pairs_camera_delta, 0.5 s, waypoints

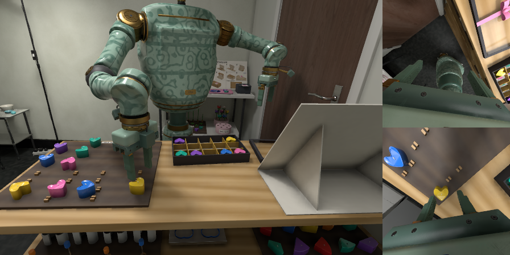R -134 109 521, -1 93 37, 49 -32 81, 52. L 345 -123 925, -3 93 37, -66 26 -71, 110. Base. Camera 366, 2 -93 -37

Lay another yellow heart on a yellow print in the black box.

R: position x=-8 y=+6 z=-8 rotation rx=-0.8 ry=+5.5 rz=+2.4 | L: position x=+0 y=+0 z=+0 | base forward=+0 left=+0 turn_left=+0.0
